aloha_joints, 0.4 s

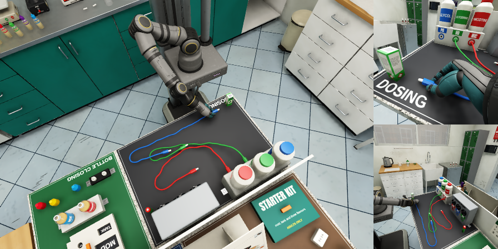R joints 103 53 76 131 0 21 -30, 415 -44 11, 0 61 -79, 100 3 2, 4, tips 15 26 104, 14 48 105, 6 36 57. Torso joints 535. Base. Camera 840 -330 899, -43 14 -89, 43 90 -6
[1.800, 0.932, 1.320, 2.278, 0.001, 0.361, -0.532, 0.04, 0.015, 0.026, 0.104, 0.014, 0.048, 0.105, 0.006, 0.036, 0.057, 0.535, 0.000, 0.000, 0.000]

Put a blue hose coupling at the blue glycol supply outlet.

[1.836, 0.869, 1.404, 2.279, 0.045, 0.379, -0.477, 0.00, 0.015, 0.047, 0.096, 0.018, 0.029, 0.096, 0.006, 0.036, 0.053, 0.535, 0.000, 0.000, 0.000]
